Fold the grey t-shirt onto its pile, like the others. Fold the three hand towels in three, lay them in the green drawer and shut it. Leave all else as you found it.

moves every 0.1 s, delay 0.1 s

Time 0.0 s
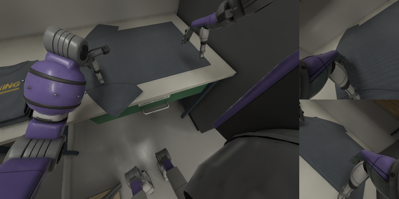C561 R546565349500600500452500587096t515488623i521606624m504606625r487607622e580462283 L440585331500600500548500412096t515512623i521394624m504394625r487393622e427574249 E471561

hold
E508497
E529488
E560476
E595462
E625450
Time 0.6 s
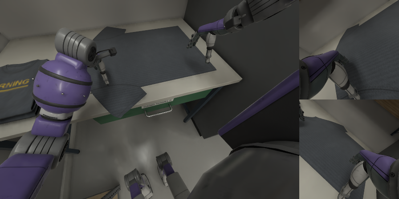C558 R557566344500600500460500591096t515488623i521606624m504606625r487607622e584463275 L449586336500600500540500409096t515512623i521394624m504394625r487393622e429575255 E476559

E646441
E656437
E655437
E642442
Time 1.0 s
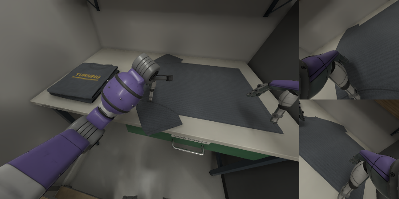C546 R608571294500600500513500599096t515488623i521606624m504606625r487607622e596468221 L512591343500600500487500401096t515512623i521394624m504394625r487393622e452580285 E508546

E618452
E586465
hold
hold
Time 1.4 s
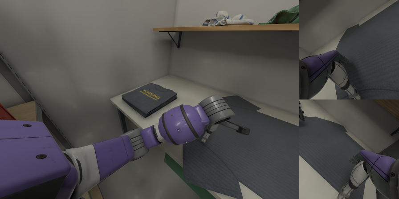C533 R627576227500600500562500578096t515488623i521606624m504606625r487607622e579473171 L570596319500600500438500422096t515512623i521394624m504394625r487393622e489585299 E538533

hold
hold
hold
hold
hold
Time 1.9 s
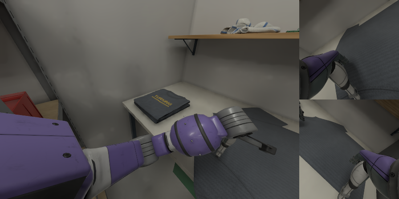C531 R627577217500600500568500573096t515488623i521606624m504606625r487607622e575474165 L577597312500600500432500427096t515512623i521394624m504394625r487393622e495586300 E543532

E496498
E477489
E446475
E411459
E385447
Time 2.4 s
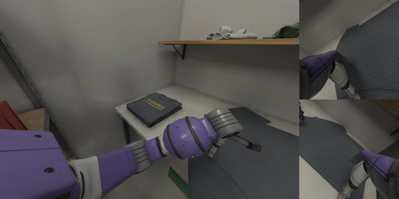C528 R627578232500600500559500581096t515488623i521606624m504606625r487607622e581475173 L567598321500600500441500419096t515512623i521394624m504394625r487393622e486587298 E536528

E375442
E383445
E409457
hold
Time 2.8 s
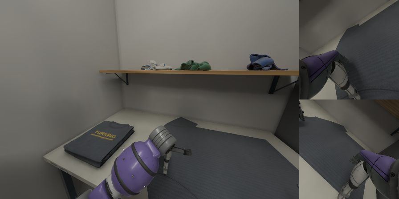C515 R608584290500600500514500599096t515488623i521606624m504606625r487607622e596482218 L513604340500600500486500401096t515512623i521394624m504394625r487393622e453593282 E508515

hold
hold
hold
hold
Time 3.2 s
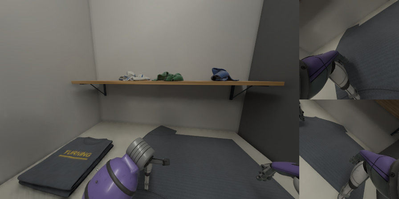C511 R598586304500600500500500600096t515488623i521606624m504606625r487607622e595483231 L497606341500600500500500400096t515512623i521394624m504394625r487393622e445595275 E500512

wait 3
R501500501
R502500502502501500500
R503500505504502500500
R504500507505503500500
R506500509506503500500
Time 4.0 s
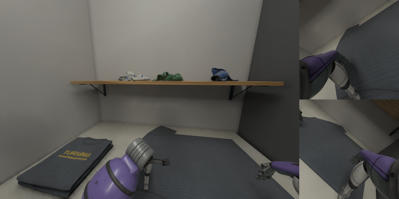C511 R599586305500600503502497600096t515488623i521606624m504606625r487607622e598485229 L497606341500600500500500400096t515512623i521394624m504394625r487393622e445595275 E500512

R507500510508504500500
R507501511509505500500e529527483
R507502512508506501500e531533483
R506503513508507501500e530538485
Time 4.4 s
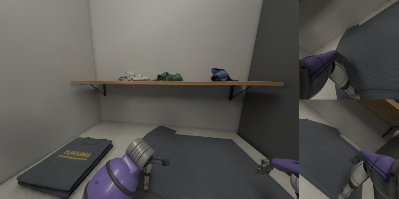C511 R601586310500599513507487599096t515488623i521606624m504606625r487607622e606492225 L497606341500600500500500400096t515512623i521394624m504394625r487393622e445595275 E500512

R505504513507508501500e529543487
R501506513506507501500e528549489
R498507513505507502500e526554493
R493509513503506502500e523558496
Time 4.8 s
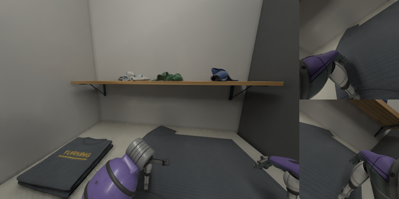C511 R603588316500597522518478596096t515488623i521606624m504606625r487607622e618509219 L497606341500600500500500400096t515512623i521394624m504394625r487393622e445595275 E500512

R488509513501506503500e518561503
R483510512499504502500e513562507
R481509511498502501500e507561514
R478508511496500499500
